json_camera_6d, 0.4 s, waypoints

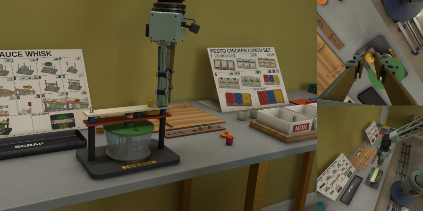R 16 -27 1027, -6 96 28, -25 25 -93, 27. Base. Camera 1303, 6 -96 -28
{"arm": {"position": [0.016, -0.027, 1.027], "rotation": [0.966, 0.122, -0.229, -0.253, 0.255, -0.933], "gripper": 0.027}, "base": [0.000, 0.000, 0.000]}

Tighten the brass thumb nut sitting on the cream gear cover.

{"arm": {"position": [0.017, -0.027, 1.027], "rotation": [0.823, 0.202, -0.531, -0.566, 0.198, -0.800], "gripper": 0.000}, "base": [0.000, 0.000, 0.000]}
